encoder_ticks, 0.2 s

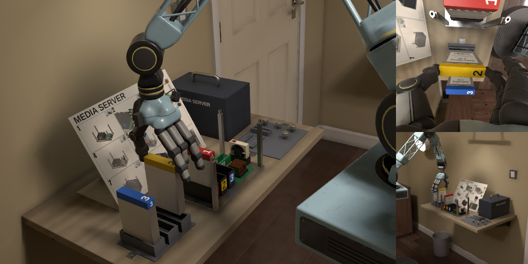R joints 17 37 42 114 -35 43 -144, 624 166 199, -2 0 -100, -98 -18 2, 94, tips 0 -59 176, 30 96 175, 0 59 178, -30 98 175. Torso joints 570. Base. Camera -202 776 796, 66 -59 -46, -70 -71 -8
2238,2467,2525,3346,1650,2542,411,94,0,-59,176,30,96,175,0,59,178,-30,98,175,570,0,0,2048

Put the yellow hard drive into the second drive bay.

2257,2420,2546,3332,1707,2592,436,80,0,-13,166,30,95,176,0,-10,156,-30,95,177,571,0,0,2048
